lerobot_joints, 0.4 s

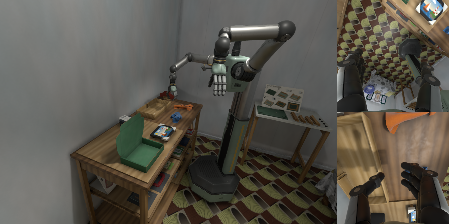R joints 93 54 -112 103 -70 -3 -8, 495 -320 163, 1 0 -100, -83 56 -1, 38, tips 0 -29 145, 23 27 146, 0 27 146, -23 27 147. L joints 9 139 1 117 -73 48 -149, 367 446 522, 0 0 -100, 0 -100 0, 126, tips 0 76 145, 23 -74 147, 0 -74 147, -23 -74 147. Torso joints 861. Base. Camera 752 1331 798, -13 -89 -43, -99 11 6
{"right_j1.pos": 92.6, "right_j2.pos": 54.2, "right_j3.pos": -112.5, "right_j4.pos": 102.8, "right_j5.pos": -69.6, "right_j6.pos": -3.4, "right_j7.pos": -8.4, "right_grip.pos": 30, "right_thumb_x.pos": 0.0, "right_thumb_y.pos": -28.6, "right_thumb_z.pos": 145.3, "right_index_x.pos": 23.0, "right_index_y.pos": 27.0, "right_index_z.pos": 146.4, "right_middle_x.pos": 0.0, "right_middle_y.pos": 27.0, "right_middle_z.pos": 146.4, "right_ring_x.pos": -23.0, "right_ring_y.pos": 26.9, "right_ring_z.pos": 146.6, "left_j1.pos": 8.7, "left_j2.pos": 139.0, "left_j3.pos": 0.9, "left_j4.pos": 116.8, "left_j5.pos": -73.4, "left_j6.pos": 47.7, "left_j7.pos": -149.4, "left_grip.pos": 100, "left_thumb_x.pos": 0.0, "left_thumb_y.pos": 75.7, "left_thumb_z.pos": 144.9, "left_index_x.pos": 23.0, "left_index_y.pos": -74.1, "left_index_z.pos": 146.5, "left_middle_x.pos": 0.0, "left_middle_y.pos": -74.1, "left_middle_z.pos": 146.5, "left_ring_x.pos": -23.0, "left_ring_y.pos": -74.1, "left_ring_z.pos": 146.5, "t1.pos": 860.6, "forward.pos": 0.0, "left.pos": 0.0, "turn_left.pos": 0.0}

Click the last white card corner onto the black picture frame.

{"right_j1.pos": 92.0, "right_j2.pos": 59.6, "right_j3.pos": -111.6, "right_j4.pos": 93.0, "right_j5.pos": -69.8, "right_j6.pos": -1.3, "right_j7.pos": -8.7, "right_grip.pos": 31, "right_thumb_x.pos": 0.0, "right_thumb_y.pos": -28.8, "right_thumb_z.pos": 145.2, "right_index_x.pos": 23.0, "right_index_y.pos": 27.1, "right_index_z.pos": 146.3, "right_middle_x.pos": 0.0, "right_middle_y.pos": 27.1, "right_middle_z.pos": 146.3, "right_ring_x.pos": -23.0, "right_ring_y.pos": 26.7, "right_ring_z.pos": 146.5, "left_j1.pos": 8.7, "left_j2.pos": 139.0, "left_j3.pos": 0.9, "left_j4.pos": 116.7, "left_j5.pos": -73.4, "left_j6.pos": 47.7, "left_j7.pos": -149.5, "left_grip.pos": 100, "left_thumb_x.pos": 0.0, "left_thumb_y.pos": 75.7, "left_thumb_z.pos": 144.9, "left_index_x.pos": 23.0, "left_index_y.pos": -74.1, "left_index_z.pos": 146.5, "left_middle_x.pos": 0.0, "left_middle_y.pos": -74.1, "left_middle_z.pos": 146.5, "left_ring_x.pos": -23.0, "left_ring_y.pos": -74.1, "left_ring_z.pos": 146.5, "t1.pos": 860.6, "forward.pos": 0.0, "left.pos": 0.0, "turn_left.pos": 0.0}
